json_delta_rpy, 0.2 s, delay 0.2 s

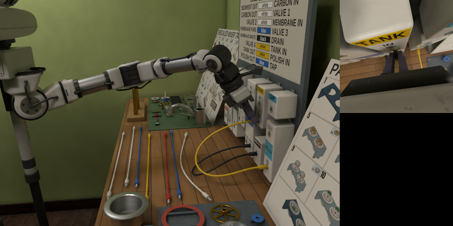R 960 -121 198, 51 0 -86, 0 -100 0, 11. Base. Camera 658 -950 505, 5 95 -31, 100 -6 -4

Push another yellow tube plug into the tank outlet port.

{"arm": {"grip": 0.24}}
